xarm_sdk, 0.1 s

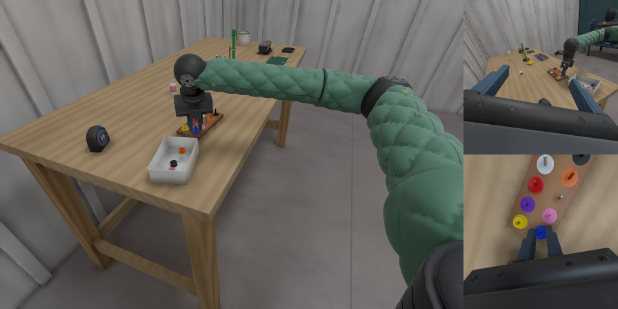R 796 -266 36, 25 -7 -97, -27 -96 0, 19. L 818 184 308, 24 -97 -7, -90 -19 -40, 110. Camera 139 -42 456, 69 -38 -62, -48 -88 0
right.set_servo_cartesian([795.8, -265.5, 36.2, 179.7, -14.9, -15.6])
right.set_gripper_position(150)
left.set_servo_cartesian([818.2, 183.6, 308.4, -100.2, -66.2, -156.7])
left.set_gripper_position(850)

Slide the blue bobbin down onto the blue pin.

right.set_servo_cartesian([796.0, -265.3, 33.9, 179.8, -15.0, -15.6])
right.set_gripper_position(0)
left.set_servo_cartesian([817.9, 183.5, 308.6, -100.1, -66.2, -156.8])
